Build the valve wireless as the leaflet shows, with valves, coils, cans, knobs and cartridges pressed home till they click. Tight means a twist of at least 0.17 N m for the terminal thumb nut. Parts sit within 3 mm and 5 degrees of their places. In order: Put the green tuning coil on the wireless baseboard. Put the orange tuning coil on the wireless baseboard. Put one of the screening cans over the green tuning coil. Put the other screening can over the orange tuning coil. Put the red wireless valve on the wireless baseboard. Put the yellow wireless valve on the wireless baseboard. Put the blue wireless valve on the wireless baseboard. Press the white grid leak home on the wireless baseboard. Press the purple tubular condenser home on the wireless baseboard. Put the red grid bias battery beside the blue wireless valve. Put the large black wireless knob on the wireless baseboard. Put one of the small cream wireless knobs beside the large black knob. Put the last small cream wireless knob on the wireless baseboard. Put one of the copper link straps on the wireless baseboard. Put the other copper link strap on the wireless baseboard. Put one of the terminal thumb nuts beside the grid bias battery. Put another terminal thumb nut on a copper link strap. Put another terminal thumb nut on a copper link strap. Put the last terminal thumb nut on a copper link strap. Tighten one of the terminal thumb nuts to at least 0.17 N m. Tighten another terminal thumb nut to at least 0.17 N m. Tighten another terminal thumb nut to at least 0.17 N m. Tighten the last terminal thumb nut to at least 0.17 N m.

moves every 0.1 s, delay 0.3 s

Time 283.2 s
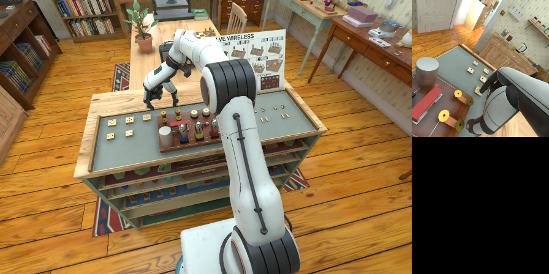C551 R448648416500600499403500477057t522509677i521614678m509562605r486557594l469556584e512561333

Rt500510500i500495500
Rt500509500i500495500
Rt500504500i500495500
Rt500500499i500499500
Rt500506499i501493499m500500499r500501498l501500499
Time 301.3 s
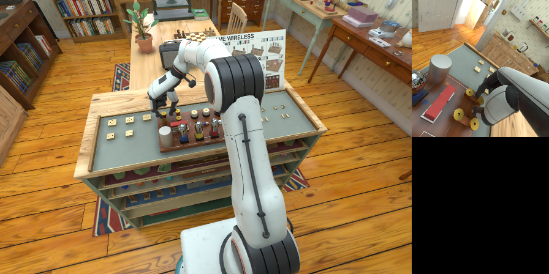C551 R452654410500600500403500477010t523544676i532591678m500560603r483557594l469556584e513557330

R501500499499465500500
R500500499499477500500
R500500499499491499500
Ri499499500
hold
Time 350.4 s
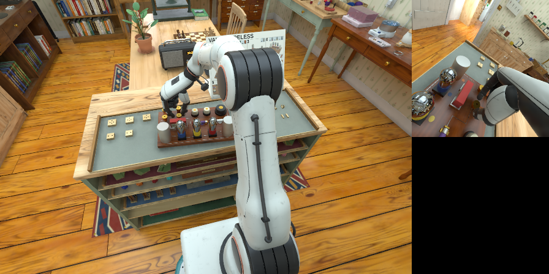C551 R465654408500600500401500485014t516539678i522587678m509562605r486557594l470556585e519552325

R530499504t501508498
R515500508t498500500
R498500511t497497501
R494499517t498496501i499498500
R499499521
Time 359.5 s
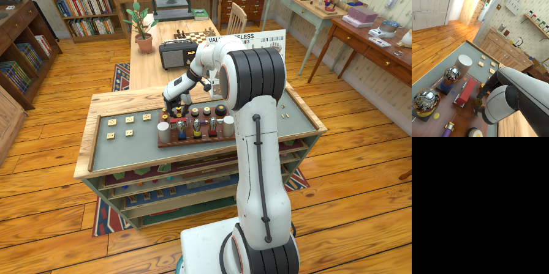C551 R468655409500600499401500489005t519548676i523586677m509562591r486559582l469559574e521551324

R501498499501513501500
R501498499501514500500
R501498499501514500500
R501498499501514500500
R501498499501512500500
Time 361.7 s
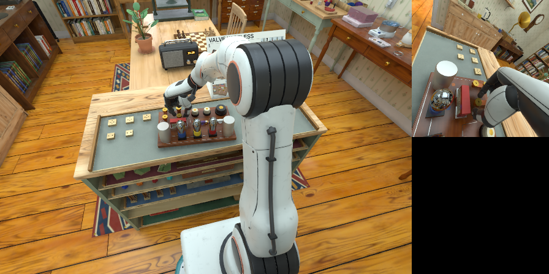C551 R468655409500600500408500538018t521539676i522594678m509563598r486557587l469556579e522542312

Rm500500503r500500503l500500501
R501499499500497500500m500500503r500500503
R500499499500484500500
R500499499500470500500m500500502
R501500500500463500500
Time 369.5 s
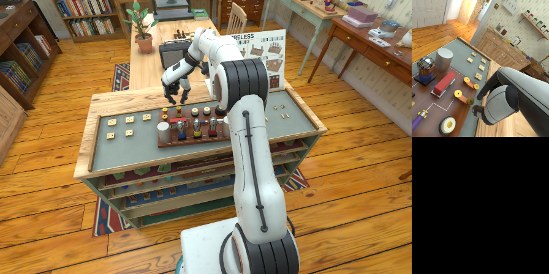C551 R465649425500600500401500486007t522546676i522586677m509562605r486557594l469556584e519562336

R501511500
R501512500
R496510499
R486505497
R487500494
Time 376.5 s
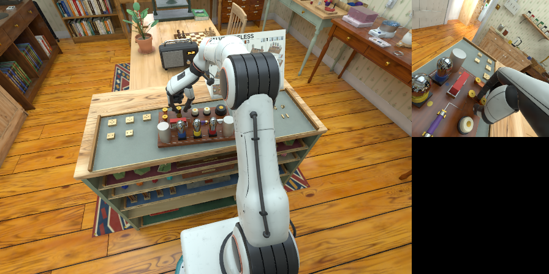C551 R470654417500600500401500486005t522550675i522592679m509562606r486557593l470556584e521556331

R508500518i500492498
R499499510i501490498
R476499500i501490498
R471499492i500494498
R490499490i499502500
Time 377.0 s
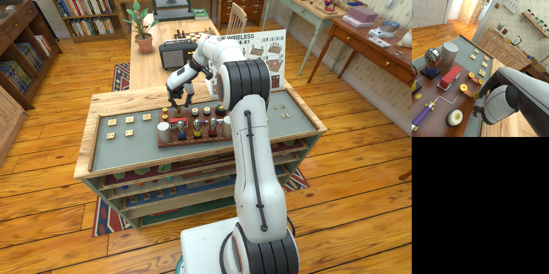C551 R469654426500600499401500486011t521545677i521592679m509562605r486557593l470556584e520563337

R505498487i499504501
R506499481
R501499479t505503499
R495499481t507507499
R503499489t507510498i500501500
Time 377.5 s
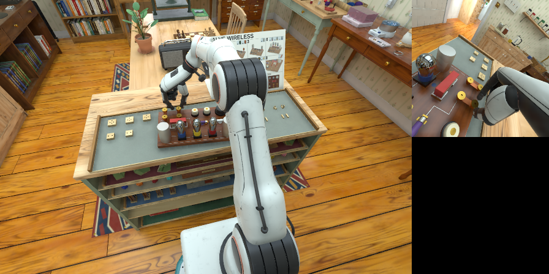C551 R463654421501600500401501486012t517541677i522587678m509562606r486557593l470556584e517561335

R524499498t504511498
R529499505t501506499
R511499508t498499500
R497500513t497497501
R495500519
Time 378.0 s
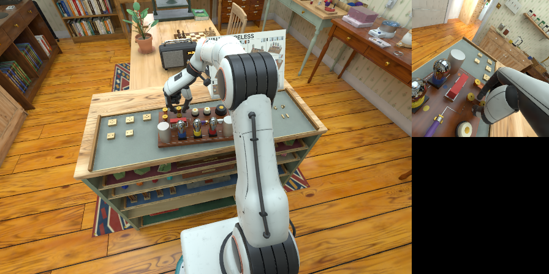C551 R469654417500600501401500486006t524548676i522588678m509562606r486557593l470556584e520556330

R501499521t499498500i499496499
R508500517i499492498
R499499510i500491498
R476499500i501490498
R471499493
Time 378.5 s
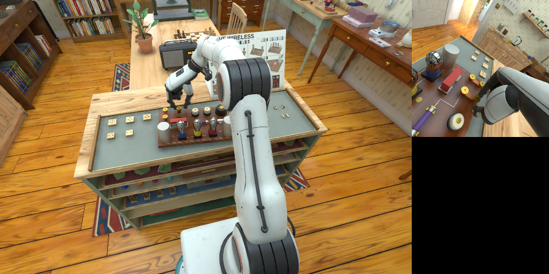C551 R469654424500600499401500485012t522545677i521594679m509562605r486557593l470556584e520561335

R490499490i500501500
R505498487i500503501
R506499481t503503500
R501499479t505504500
R495499481t506507500i499501500
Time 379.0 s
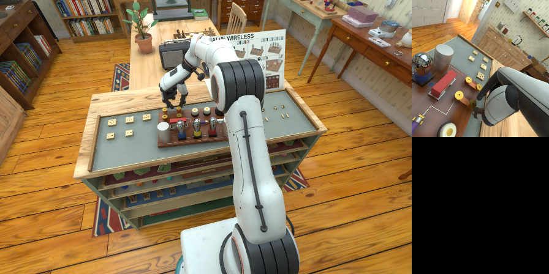C551 R462654423501600500401501485010t518543676i522586677m509562605r486557593l470556584e517563336

R503499488t506510499
R524499498t504511498
R529499505t501506498
R511499508t498499500
R496500513t497496500
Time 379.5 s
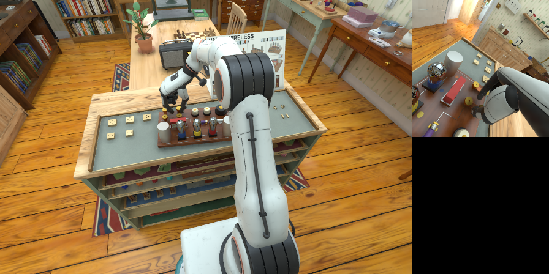C551 R465654416501600501401501486008t523545677i522588678m509562605r486557593l470556584e519556330

R495500519i500497499
R502500521t499498500
R508500517i500492498
R498499509i500490498
R476499500i501490498
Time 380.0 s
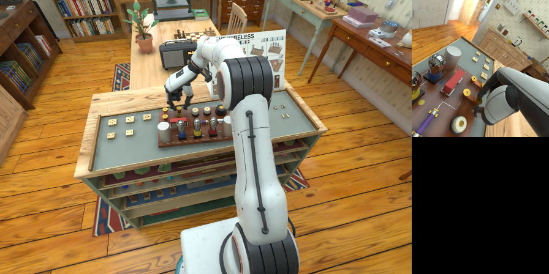C551 R468654422500600499401500485012t521545676i521595679m509562606r486557593l470556584e520560334

R472499493
R490499490i500501500
R505498487i499503501
R506499482t503503500i499504501
R501499480t505504500
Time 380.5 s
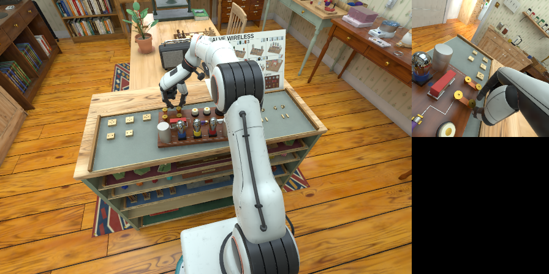C551 R462654424501600500401501485010t519542677i522584677m509562605r486557593l470556584e517564337

R495499481t507507499
R503499488t507510499
R524499498t504511498
R529499505t501506499
R511499508t498499500
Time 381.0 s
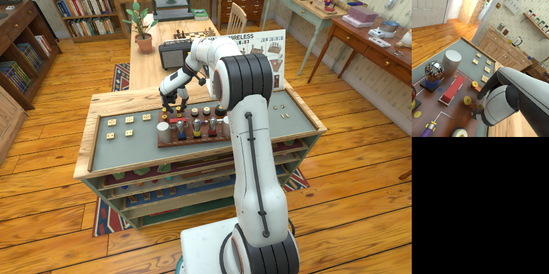C551 R463654416500600500401500486014t522540678i522588678m509562606r486557593l470556584e518557331

R497500512t497497500i500497499
R495500519i500496499
R501499521t499498500i500495499
R508500517i500491498
R499499509i501490498
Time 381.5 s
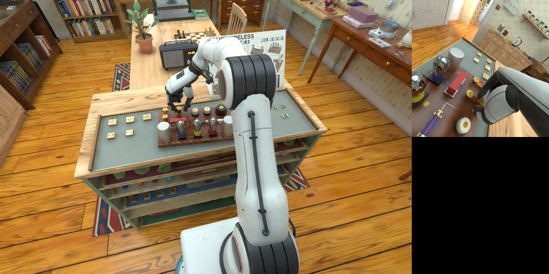C551 R468654420500600499401500485010t522546676i522594679m509562606r486557593l470556584e520558333

R477499500i501489498
R471499493i501493498
R489499490i500501500
R505498492i499504501
Rt502503500
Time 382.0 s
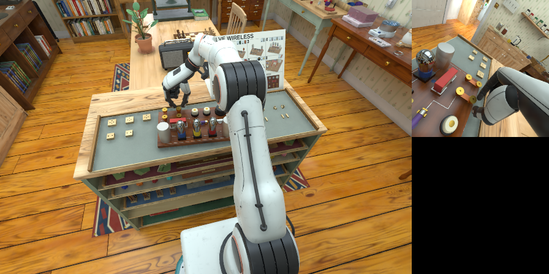C551 R463654425500600499401500486007t522545676i522584677m509562605r486557593l470556584e518564337

R501499497t503503500
Rt505504500i500502500
hold
R501500493
R502500485t506505499
R500500480t508505499
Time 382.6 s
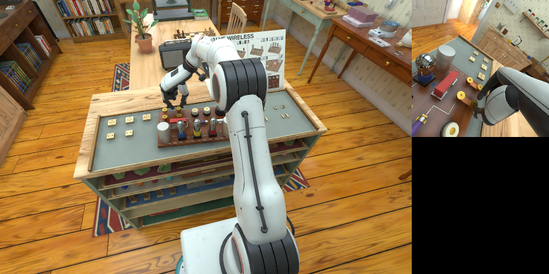C551 R463654423500600500401500486011t518542677i522587678m509562606r486557593l470556584e518561335

R494499480t510508499
R502499487t511511498
R524499498t504511497
R530500505t499503499
R510499508t496497501
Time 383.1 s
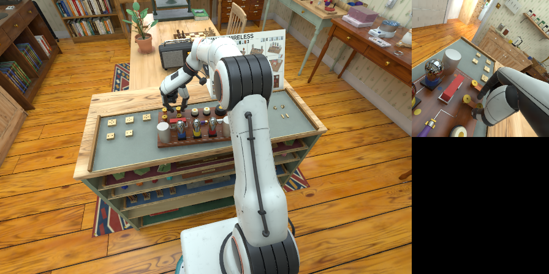C551 R463654417500600500401500486014t523539678i522588678m509562606r486557593l470556584e518557331

R496500512t495495502
R495500519i499498500
R500499523t498498500
R505499521
R497499514i497500500
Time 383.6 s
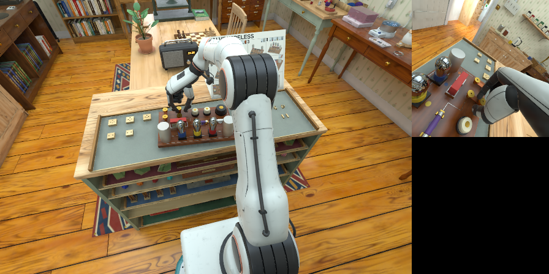C551 R469654418500600499401500485007t523546676i523588678m509562605r486557593l470556584e520558333

R476499506
R472499498
R490499491
R504499489t498507498i499504499
R510500489t500508498i500504500
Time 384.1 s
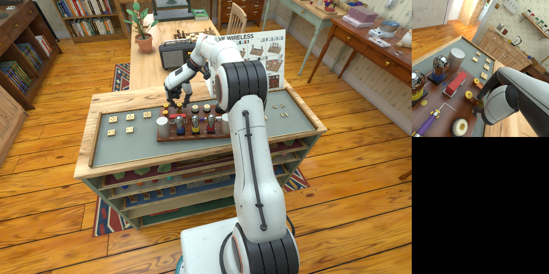C551 R464654425500600499401500485011t522542677i522588678m509562605r486557593l470556584e518564338

R509499492500491501500t500505498
R506499496500474500500t500501500
R501501499499465500500t500499501
R499501499499464500500t500498501
R500501499499469499500
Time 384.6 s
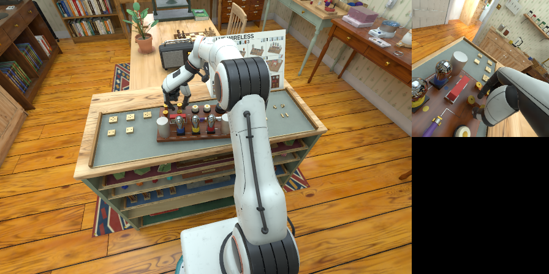C551 R465654421500600500402500480013t521543676i522591678m509562606r486557593l470556584e518561335

R500500499498483499500t500499500
hold
R499500498499499499500
Rt497500500
hold
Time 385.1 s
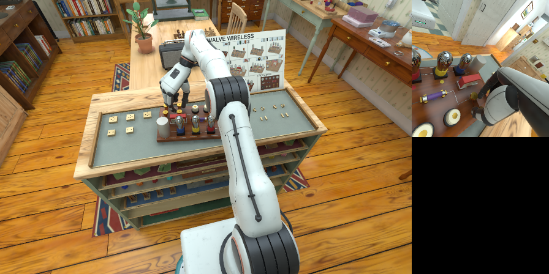C551 R466654421499600501427500432014t523541677i522592678m509562606r486557593l470556584e513580347

R500498499t497499499i500502499
R500493499
R500488500i499502500
R500486502500502500500t496500500
R501488506500505500500t498500500
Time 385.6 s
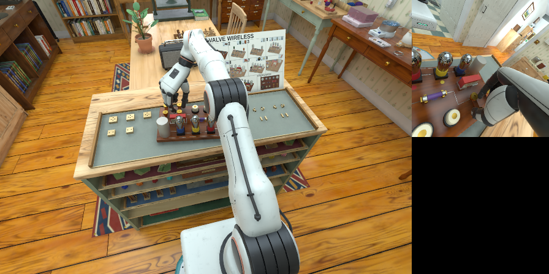C551 R466654421500600500427500431016t523540677i522592678m509562606r486557593l470556584e513581347

R501494511500508500500t501500500
R501500514500510500500
R501506510500508500500
R501509505501505500500
R500512502
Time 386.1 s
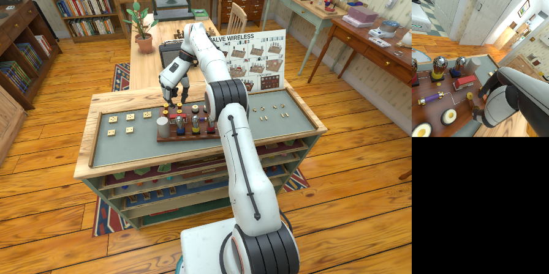C551 R465649424500600500423500437018t519538676i521594678m509562605r486557593l470556584e513583348

R501511500501500501500
R501506499
hold
hold
hold
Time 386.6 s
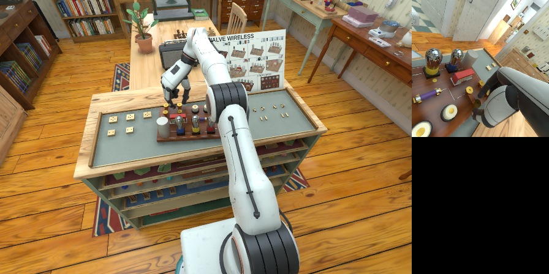C551 R465655427500600499418500443018t521539676i521594678m509562605r486557593l470556584e514585349

R501499500i501500500m499500500
R502498500500501500500t501502500i501497500
Rt501507500i501491500
Rt501511500i501489500
R501499499t500510501i500494500
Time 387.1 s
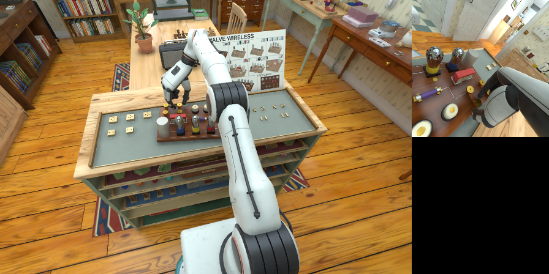C551 R465655427500600500418500443018t521539676i522594678m509562605r486557593l470556584e514585349

Rt500499500i500498499
Rt501507497i502489496m500500497r500501498l500500498
Rt502516493i503479492m501500495r500500496l501500496
Rt502522492i503476491r500500496
Rm500500495r500500496l501501496
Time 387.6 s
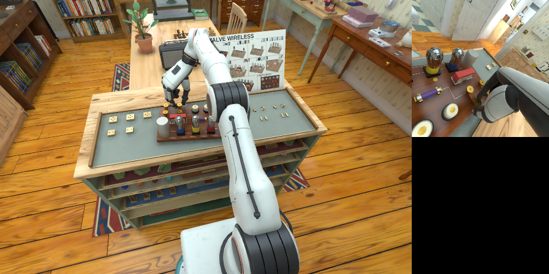C551 R466654427500600500417500444007t522546678i523587679m508562605r486557593l470556584e514585349

R501498496i504476492m500500496r500500496l501501496
R501498493m500500496r500501496
R501498490t502522493m500500496r500501496l500501497
R502499487t504523493i503478492m500500496r500501496l500501497
R502499485t507525492m500500496r500501496l500501497
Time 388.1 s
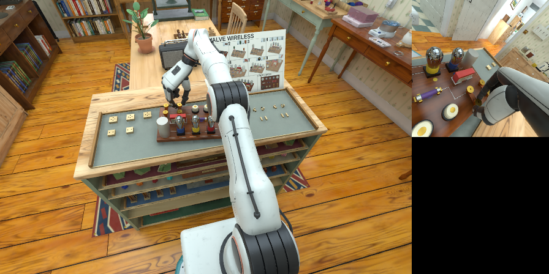C551 R466655427500600500417500444006t521546676i522585678m509562598r486557587l470557579e514584349

R500498486t508526491i502486494m500500496r499501497l500501497
R499498486m500501496r499502498
R499498487t503522493i503484493r499502498l500501498
R501499493t498508498m500501498l500501499
Rt498507498r500502499
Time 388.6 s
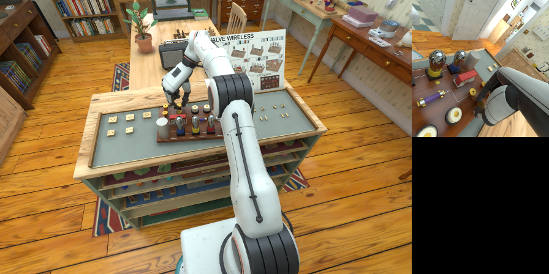C551 R467655422500600501417500444003t520546676i523578676m509563592r486558581l470558574e515576344

hold
hold
R501499499500500500500t496491505i498509503m499498516r500496514l501496513
Rt497494503i500503501m499498515r500496513l501496512
Rt498504500i501493498m500499508r500498507l501498506
Rt501517493i504479492m500500496r500501496l501501496
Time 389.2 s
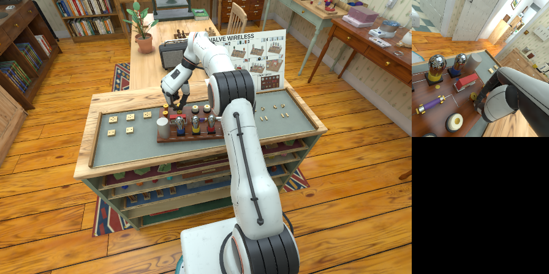C551 R466655420500600500417500444000t525560672i524576675m509564589r486561580l469560572e515573343

Rt501518493r500500496l501501496
Rt501513495i503484494m500500496r500500496l501501497
R502496499t498491503i498507502m500500499r500500499l501500500
R502490499t498495502i499502501m500500507r500500506l500499505
R501488502500504500500t498492503i499506502m500500508r500500507l500499506
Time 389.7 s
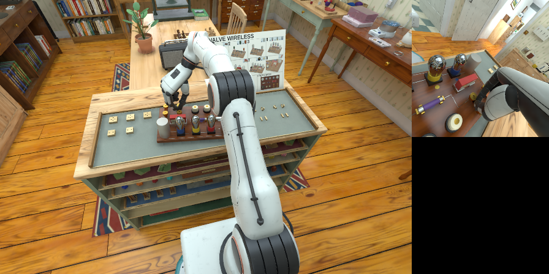C551 R466654420500600501417500445000t524560673i524576676m509562599r486558588l470556579e515573343

R500490508500510500500i499503501m500500503r500500503l500500503
R500495508500510500500i500502501m500500502r500500502l500500502
R501497504
R501499500
hold
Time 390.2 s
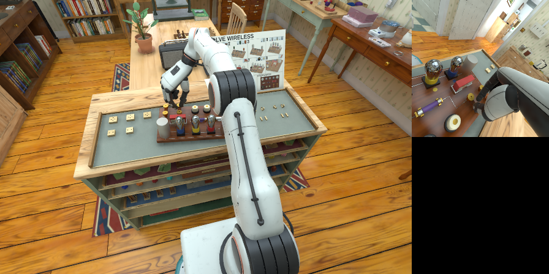C551 R466651422500600500413500451000t522553676i523581678m509562604r486557593l470556584e516572343

R501499500500501500500t500503500i500497500
R501498503500505500500t500506500i500494500
R500497508500510500500i500494500
R500497513500514500500t500505500i501494500
R500499516501517501500t500505498i501493498m500500499r500500499l500500499
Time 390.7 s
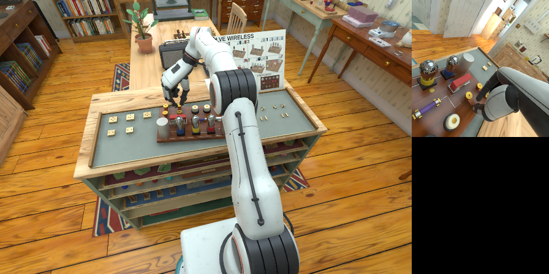C551 R466650423500600500411500455000t522552677i523581679m509562606r486557594l470556585e516572343

R500500516501518501500t501514495i503485494m500500496r500500496l501500497
R500500514501516501500t501518494i503481493m500499495l501501496
R500504510501511500500t500510497i501490497m500500495r500500496l502501496
R501508504502506500500t500503499i500497499m500500495r500500496l501501496
R501511500t500502499m500500496r500500496l500500497
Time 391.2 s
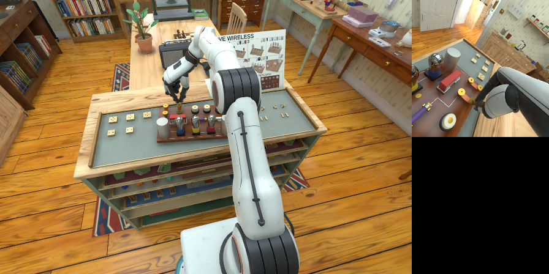C551 R465650430500600499402500480000t522558676i524574678m509562604r486557592l470556584e518571342

R501509499i501497499m500500496r499501496l500500497
R501506497m500501498l500501498
R501502494r499502499l500501499
R501499492m500501501r500501501l500500501
R501498491m500500501
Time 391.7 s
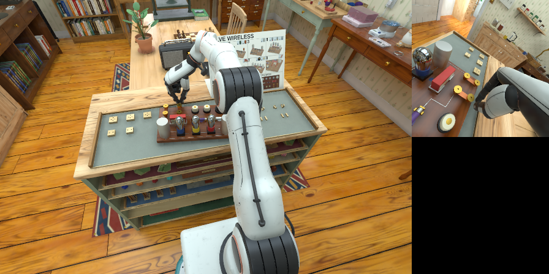C551 R465654433500600500400500491000t521557677i524575678m509561596r486557586l470557578e518570342

R501499491
R500499489t501506498i501493498m500500501
R500499487t502515495i503483494
R501500486t503523491i505473489m500500498r500501498l501501498
R501500486t503523491i505472489m500500496r500501496l501501497
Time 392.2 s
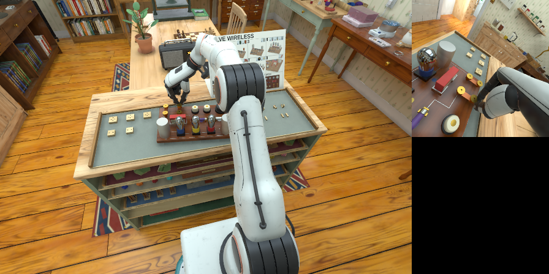C551 R466655431500600501400500491000t521558676i523576679m509562596r486559586l469557578e519566339

R501500486m500500496
R502499487i505473489m500501496r499501496l500501497
R502500488m500501497
R502500490m500501497r499502498l500501498
hold
